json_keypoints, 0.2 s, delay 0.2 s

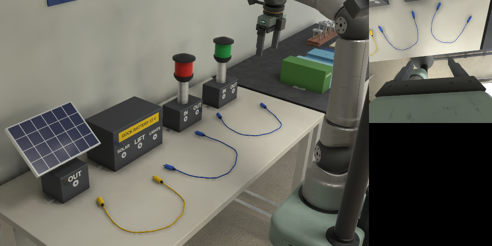R 384 -187 376, 5 -1 -100, -5 -100 1, 91. Camera -276 1196 900, 51 -71 -48, -80 -60 3
{"arm": {"points": [378.2, -185.7, 495.9, 386.7, -132.0, 375.3, 381.7, -242.9, 376.7]}}

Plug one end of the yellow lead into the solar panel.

{"arm": {"points": [387.7, -89.4, 462.6, 406.4, -43.3, 342.3, 395.8, -143.7, 344.6]}}
